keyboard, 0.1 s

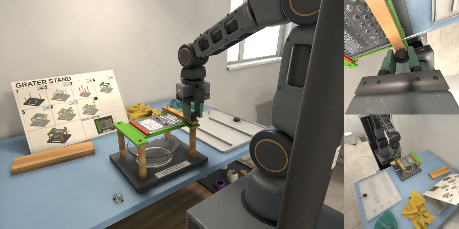R 62 268 691, 0 100 1, 91 0 40, 31. Base. Camera 1305, -1 36 93, 100 2 0

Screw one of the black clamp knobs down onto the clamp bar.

> e13 x31
